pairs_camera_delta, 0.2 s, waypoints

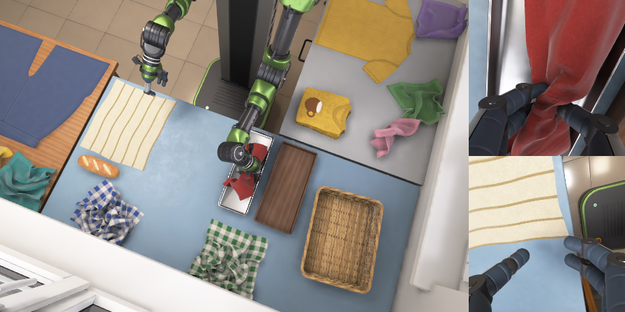R -308 -273 1206, -6 35 93, 48 -81 34, 40, tips 0 -29 146, 12 28 147, -12 28 147. L 55 66 1261, -2 28 96, 98 20 -4, 0, tips 0 6 143, 12 -6 145, -12 -6 145. Base. Camera 1268, 1 -23 -97

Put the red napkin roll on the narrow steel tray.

R: position x=+0 y=+0 z=+0 thumb thumb_x=+0 thumb_y=+1 thumb_z=+0 index index_x=+0 index_y=+0 index_z=+0 middle middle_x=+0 middle_y=+0 middle_z=+0 | L: position x=-4 y=-1 z=+2 rotation rx=+0.1 ry=-0.3 rz=+0.9 thumb thumb_x=+0 thumb_y=-14 thumb_z=-8 index index_x=+0 index_y=+13 index_z=-6 middle middle_x=+0 middle_y=+12 middle_z=-6
